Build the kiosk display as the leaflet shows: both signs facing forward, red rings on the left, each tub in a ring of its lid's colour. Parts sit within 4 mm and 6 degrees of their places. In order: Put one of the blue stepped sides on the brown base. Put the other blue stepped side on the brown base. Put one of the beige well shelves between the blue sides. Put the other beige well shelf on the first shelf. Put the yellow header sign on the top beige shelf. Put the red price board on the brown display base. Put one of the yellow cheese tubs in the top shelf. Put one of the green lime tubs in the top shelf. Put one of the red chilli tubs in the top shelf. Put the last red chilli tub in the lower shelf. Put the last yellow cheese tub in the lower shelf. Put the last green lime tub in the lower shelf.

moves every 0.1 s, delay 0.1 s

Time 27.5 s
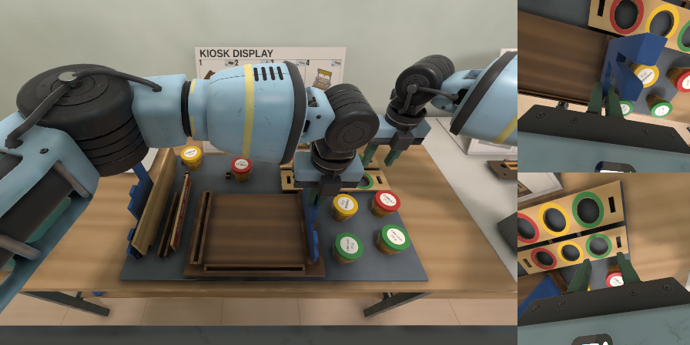C550 R573605348500600500600500501046e619542286 L530601316499600501600501502007e455539302 E500550

hold
hold
L500493500
L500481500
L497468500e496480499
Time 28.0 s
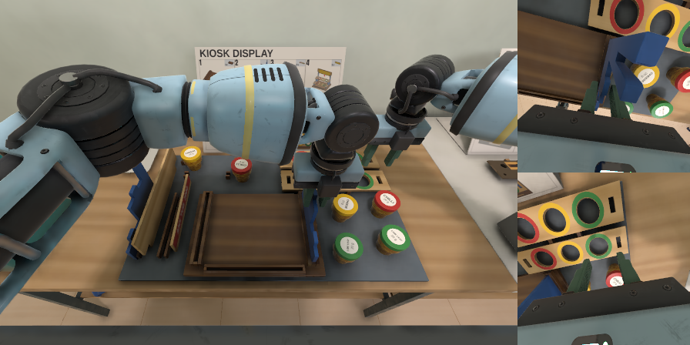C550 R573605348500600500600500501046e619542285 L530600316499600500600501502022e454537302 E500550

L494459501e493473498
L484457501e484477500
L470465501e471483502
L457476502e458487502
L449484502e450490500
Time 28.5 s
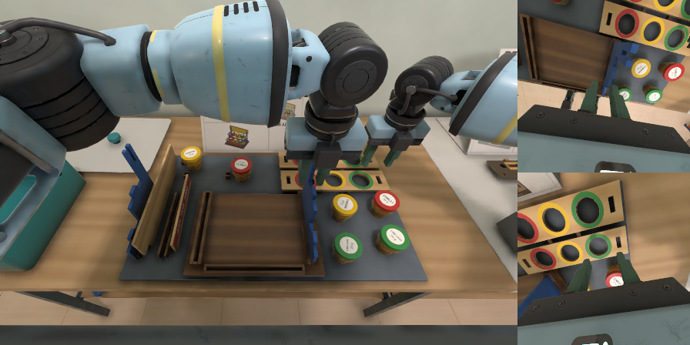C550 R572605348500600500600500501046e618542286 L520580317500600501600500502022e442526302 E500550

L446494501e447498498
L445500501e448501495
L445504502e449504492
L445508502e450507489
L445510501e450506485
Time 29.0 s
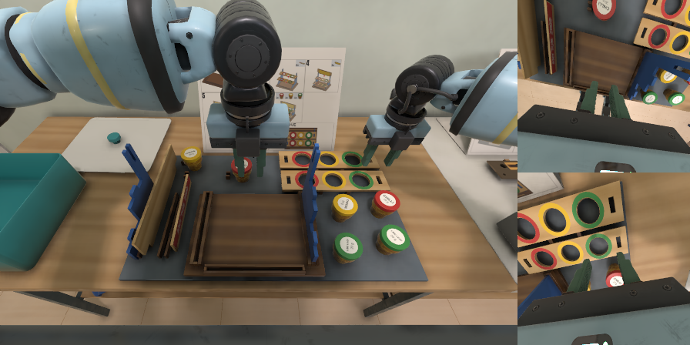C550 R573605348500600500600500501046e618542286 L491579317500600501600500502022e413527298 E500550

L445511501
L446511502
L446512502
L446512502
L446513501
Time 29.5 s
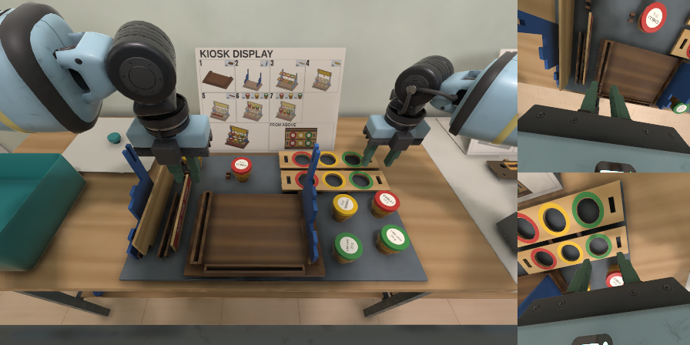C550 R573605348500600500600500501046e618542286 L461585318500600501600500502022e388533286 E500550

L447513501e463507469
L448514501e468505469
L457513502
L469512501
L483509501499499500500
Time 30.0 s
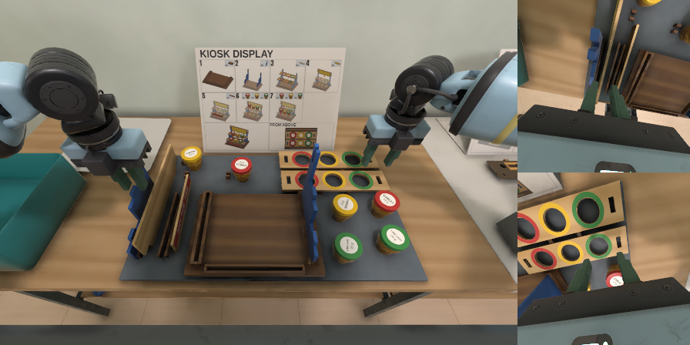C550 R573605348500600500600500501046e619542286 L435592318500600501600500502022e373537271 E500550

L494504501
hold
L500500500
hold
hold
L500505500
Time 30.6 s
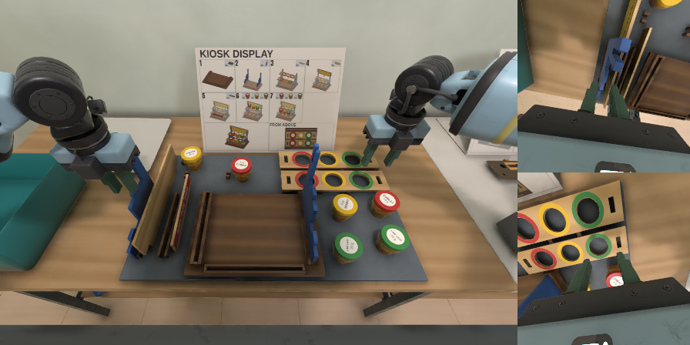C550 R573605348500600500600500501046e619542286 L432594318500600500600500503022e372538270 E500550

L501511500
L501517500
L500520500
L499519500
L500514500
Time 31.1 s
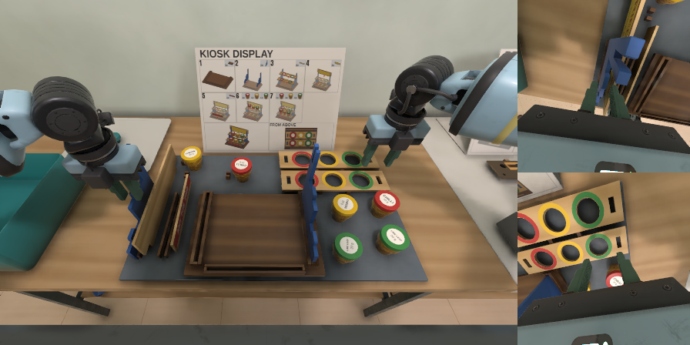C550 R573605348500600500600500501046e618542286 L432602318500600500600500503022e372541270 E500550

L500508500
L500504500
hold
hold
L500500500500501500478
hold
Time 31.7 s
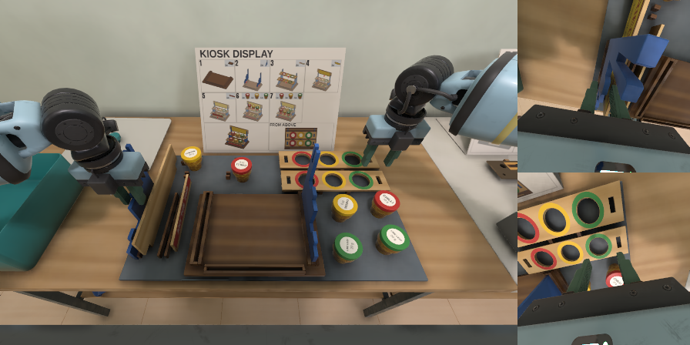C550 R573605348500600500600500501046e618542286 L432605318500600500600500503022e372542270 E500550

hold
hold
R499501500 L500498500
R492506500 L500491500
R483513500 L500482500
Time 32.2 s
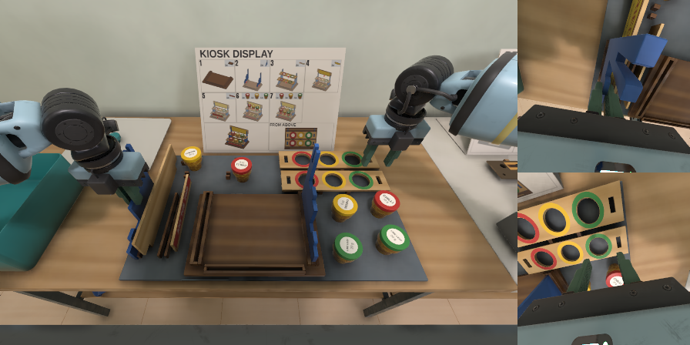C550 R572605348500600500600500501046e618542286 L432604318500600500600500502007e372542270 E500550

R476520500 L500472500
R473524500 L500464500e500483499
R480522500 L500454500
R488517500 L502449500
R495509500 L506457500
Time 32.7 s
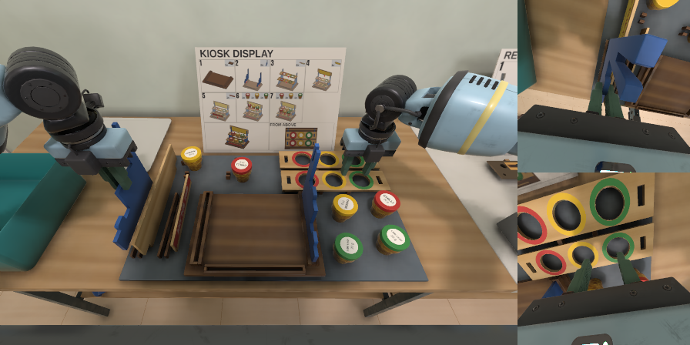C550 R561616348500600500600500501046e611547291 L432585318500600500600500502007e372533270 E500550

L511470499
L522489498
L534506497e518494519
L541521496
L543529496501500500500
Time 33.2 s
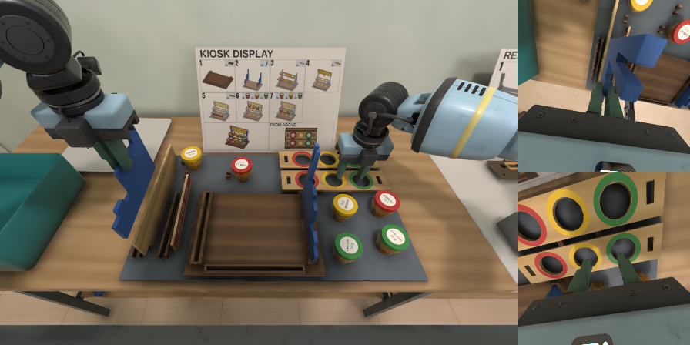C550 R560617348500600500600500501046e611548291 L444577317500600500600500502007e380530278 E500550

L542534496
L537533497
L525528497
L512521498
L504510500
